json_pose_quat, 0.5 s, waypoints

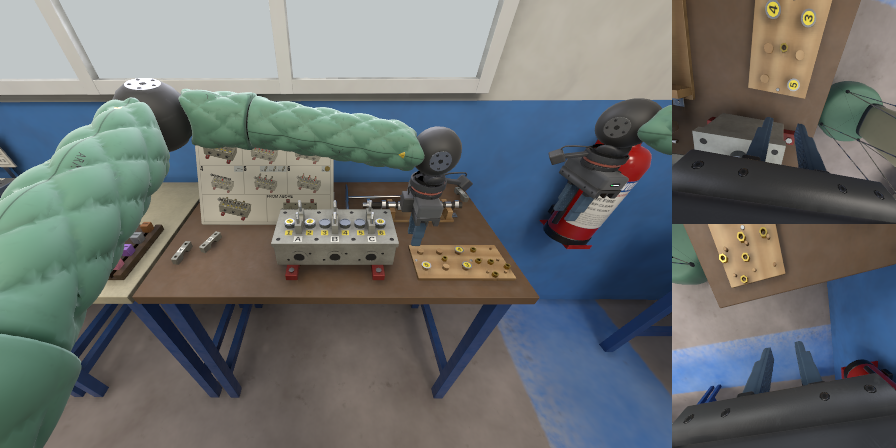R 653 -562 152, 0 0 -100, 100 -1 0, 31. L 606 -190 119, 0 0 -100, -100 4 0, 31. Base. Head 0 39. Camera 147 -6 532, 77 0 -64, 0 -100 0
{"right": {"position": [0.653, -0.562, 0.152], "rotation": [0.002, 0.709, 0.705, 0.001], "gripper": 0.031}, "left": {"position": [0.606, -0.190, 0.119], "rotation": [0.001, -0.693, 0.721, 0.001], "gripper": 0.031}, "base": [0.000, 0.000, 0.000], "head": [0.000, 0.682]}

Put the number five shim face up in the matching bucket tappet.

{"right": {"position": [0.653, -0.563, 0.152]}, "left": {"position": [0.596, -0.238, 0.064], "rotation": [-0.002, -0.690, 0.724, -0.001]}}
